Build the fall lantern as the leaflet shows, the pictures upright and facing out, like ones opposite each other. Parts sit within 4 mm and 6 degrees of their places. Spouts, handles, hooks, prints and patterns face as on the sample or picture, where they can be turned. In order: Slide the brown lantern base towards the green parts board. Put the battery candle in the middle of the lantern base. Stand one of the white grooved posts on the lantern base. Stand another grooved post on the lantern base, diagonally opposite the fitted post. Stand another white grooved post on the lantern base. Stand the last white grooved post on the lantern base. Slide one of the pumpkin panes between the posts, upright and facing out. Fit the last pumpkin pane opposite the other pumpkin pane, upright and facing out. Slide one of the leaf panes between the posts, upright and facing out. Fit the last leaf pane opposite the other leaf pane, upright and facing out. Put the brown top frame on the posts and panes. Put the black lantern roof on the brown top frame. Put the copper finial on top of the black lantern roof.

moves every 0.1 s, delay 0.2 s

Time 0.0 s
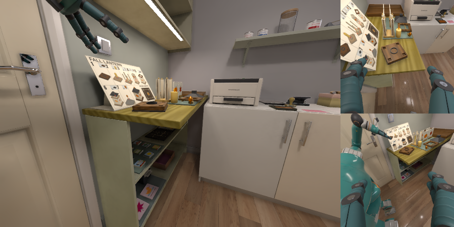C514 R546455248448548571584511553126t500425646i512574647m488574647e618476168 L454468349542564564584499446126t500575645i512426647m488426647e377483300 E543514

hold
R499496499e499493494 L500497500
R496487498501498501500e486454448 L499488499501500499500e504497507
R498479498501500499500e483441445 L498479498e508494513
R500474499501502498500e490462481 L498474498501500499500e507487513
R500476500e498484505 L500476500e504482508
R501479501500500500500e499490508 L501479501e502481504
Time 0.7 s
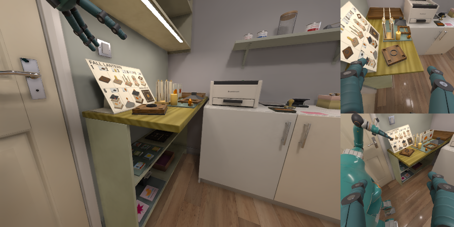C514 R544453246449548571584510553126t500425646i512574647m488574647e613466154 L452466348543562565584499446126t500575645i512426647m488426647e378487303 E543514

R501480500e497490507 L500480500e501480503
R500483500e496494508 L500483500e501482503
R502491502499500501500e494500506 L502491501499500501500e500485500
R503499504498500502500e495506505 L503500503498500501500e500493500
R503504503e498506504 L502504502499500501500e502499500
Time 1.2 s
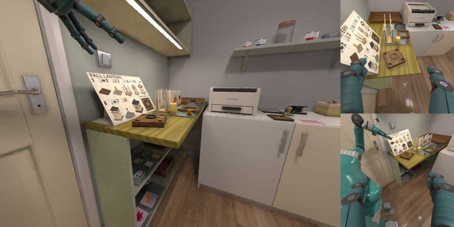C514 R543457245449548572584509554126t500425646i512574647m488574647e611474157 L451469347543562565584499446126t500575645i512426647m488426647e379492304 E543514

hold
hold
hold
hold
B501499502
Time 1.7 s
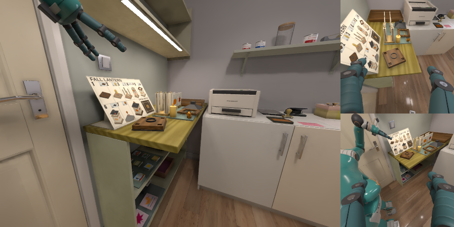C514 R544461246448548571584512553126t500425646i512574647m488574647e609479158 L452474348542564565584499446126t500575645i512426647m488426647e378493304 E543514

B503497505
B505494509
B507492513
B510490517
B512488520
